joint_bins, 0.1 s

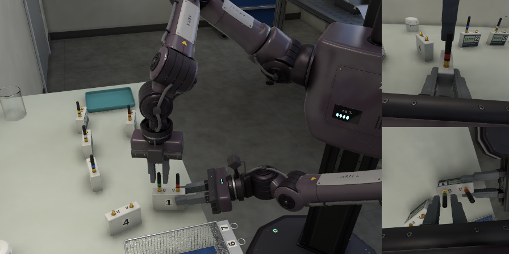R joints -26 131 20 105 -68 31 102, 456 -377 100, 0 0 -100, -43 90 0, 18. L joints 86 -10 -123 88 19 -38 -84, 431 -335 39, 49 -85 -21, -87 -50 0, 25. Torso joints 565. Camera 1002 8 692, -73 -40 -56, -49 87 1

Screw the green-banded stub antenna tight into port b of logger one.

130 132 122 129 134 130 85 42 128 128 128 128 128 128 128 1 128
